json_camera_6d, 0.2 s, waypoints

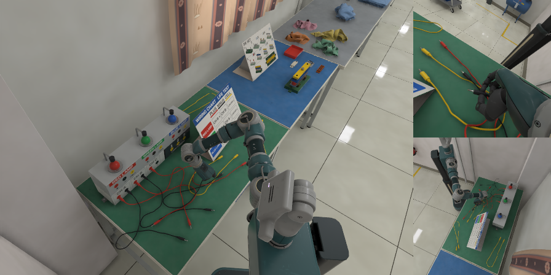R 0 194 1404, -5 40 91, 83 53 -18, 1, tips 18 35 106, 20 56 108, 6 45 63, -10 43 56, -22 42 51. Base. Camera 1249, 5 -65 -76
{"arm": {"position": [0.000, 0.194, 1.404], "rotation": [0.555, -0.750, 0.360, 0.831, 0.526, -0.183], "gripper": 0.001, "thumb": [0.018, 0.035, 0.106], "index": [0.020, 0.056, 0.108], "middle": [0.006, 0.045, 0.063], "ring": [-0.010, 0.043, 0.056], "little": [-0.022, 0.042, 0.051]}, "base": [0.000, 0.000, 0.000]}

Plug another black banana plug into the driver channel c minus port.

{"arm": {"position": [-0.029, 0.186, 1.400], "rotation": [0.425, -0.807, 0.411, 0.895, 0.443, -0.054], "gripper": 0.000, "thumb": [0.018, 0.040, 0.104], "index": [0.020, 0.051, 0.106], "middle": [0.006, 0.045, 0.063], "ring": [-0.010, 0.043, 0.056], "little": [-0.021, 0.041, 0.051]}, "base": [0.000, 0.000, 0.000]}
